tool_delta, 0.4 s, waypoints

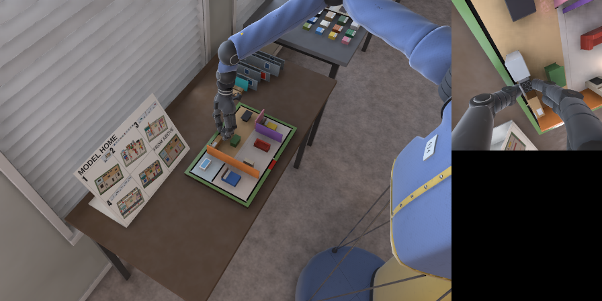R -5 1230 955, -5 96 -28, 55 -21 -81, 26, tips 0 -19 178, 15 18 179, -15 42 178. Base. Camera 1285, 1 82 57, 100 -1 0

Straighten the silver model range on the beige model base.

R501500501500500500516t500489497i500509498m500500500 B500500500
